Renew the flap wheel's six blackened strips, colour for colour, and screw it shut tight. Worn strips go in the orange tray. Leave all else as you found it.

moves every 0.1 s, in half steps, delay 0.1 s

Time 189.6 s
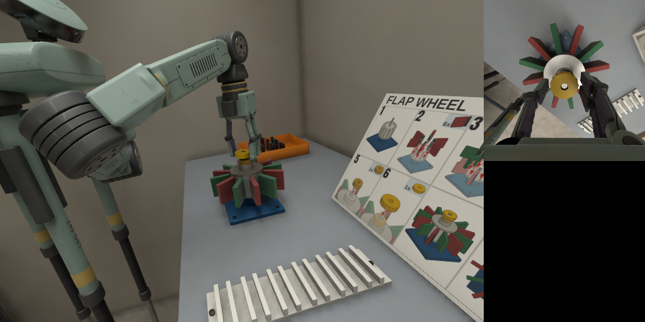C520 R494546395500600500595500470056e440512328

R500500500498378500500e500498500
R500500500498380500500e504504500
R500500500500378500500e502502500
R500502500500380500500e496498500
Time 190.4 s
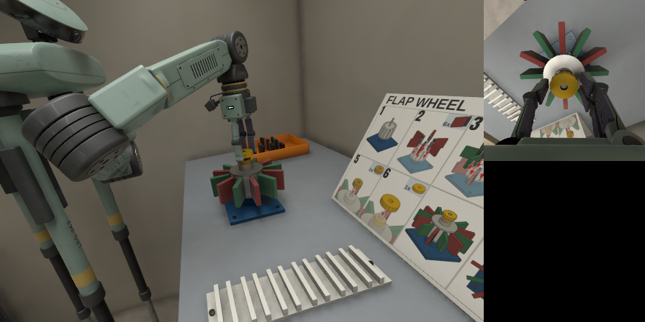C520 R494546395500600500514500599056e440512328

R500500500498396500500e498496500
R500500500500418500481
R500500500500452500500e504508498
R500500500500482500500
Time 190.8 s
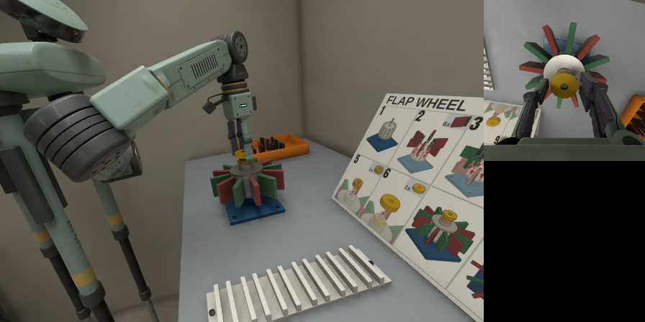C520 R494546395500600500457500590050e441514328

hold
hold
hold
hold
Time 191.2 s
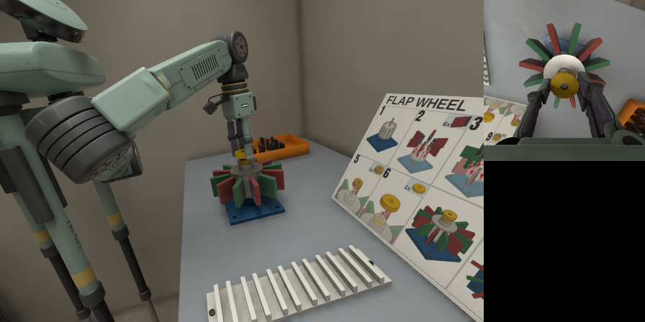C520 R494546395500600500455500589046e441513328

hold
hold
hold
R500500500500532500500
R500500500500566500500
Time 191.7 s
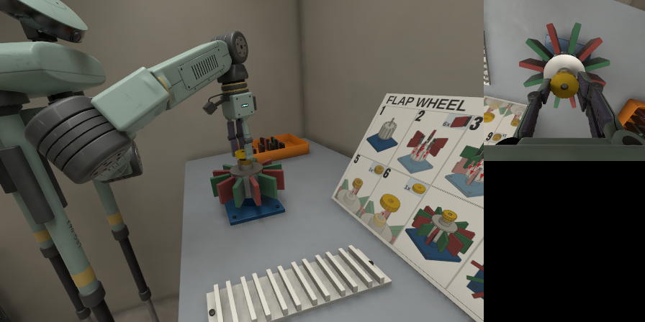C520 R494546395500600500462500593045e440512328

R500500500500594500500
R500500500500610500500e480468506
R500500500500618500500e492490502
R500500500500618500500e496496500
